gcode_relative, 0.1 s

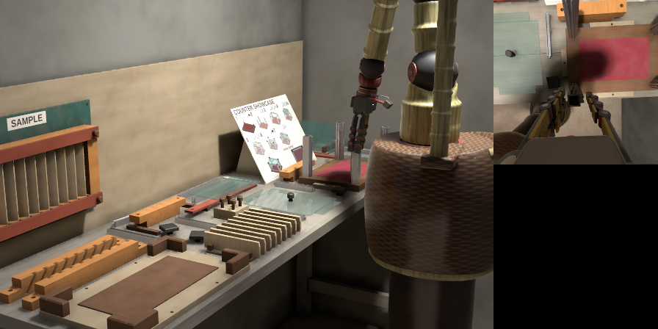R 343 -387 1015, 15 -2 -99, -11 -99 1, 45. Base. Camera -314 1939 1556, 41 -88 -25, -91 -42 -1

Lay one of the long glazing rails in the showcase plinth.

G91 G1 X-0.2 Y-0.5 Z6.1
